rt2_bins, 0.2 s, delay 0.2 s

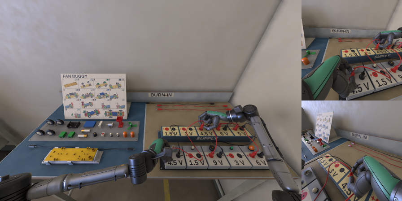R 527 -279 70, -26 59 -77, 91 41 1, 1, tips 17 34 107, 18 56 109, 6 45 62, -10 43 56, -22 41 51. L 391 -92 50, 6 -66 -75, -100 -7 -2, 2, tips 17 -33 108, 18 -55 109, 6 -46 62, -10 -43 56, -22 -42 50. Base. Head 0 31. Camera 133 0 540, 80 0 -59, 0 -100 0

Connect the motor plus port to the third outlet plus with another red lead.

0 128 127 126 130 128 128 255 128 128 128 128 128 128 128 128 128 128 128 128 128 128 128 128 128 126 128 128 128 255 128 127 127 128 129 127 128 128 128 128 128 128 128 128 128 128 128 128 128 128
